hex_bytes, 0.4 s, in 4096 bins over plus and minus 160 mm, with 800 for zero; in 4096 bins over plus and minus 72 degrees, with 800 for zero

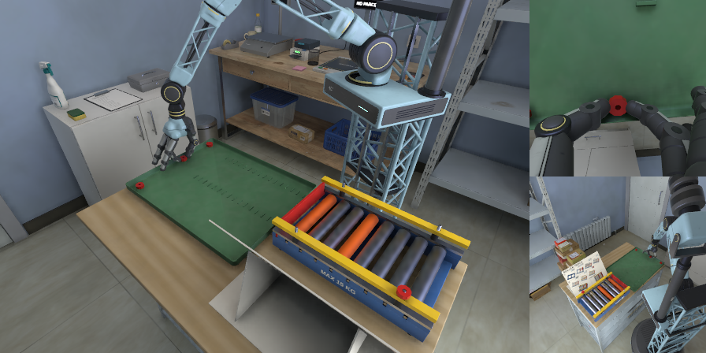R -342 684 1060, -4 100 -3, -72 -5 -69, 21, tips 0 -23 175, 30 108 170, 0 21 178, -30 109 170. Base. Camera 715, 0 60 80, 100 0 0

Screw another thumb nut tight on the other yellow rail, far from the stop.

80081F54A800800800F5C8008008008007BD8278008008008007F380A800800800
